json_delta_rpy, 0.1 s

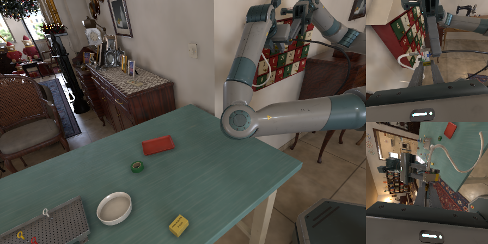R 483 202 424, -36 83 -42, 13 -40 -91, 12. L 505 233 389, 31 -79 -53, -92 -38 4, 24. Camera -71 964 580, 78 -35 -51, -46 -88 -9

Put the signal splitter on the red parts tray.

{"right": {"grip": 0.07}, "left": {"grip": 0.01}}
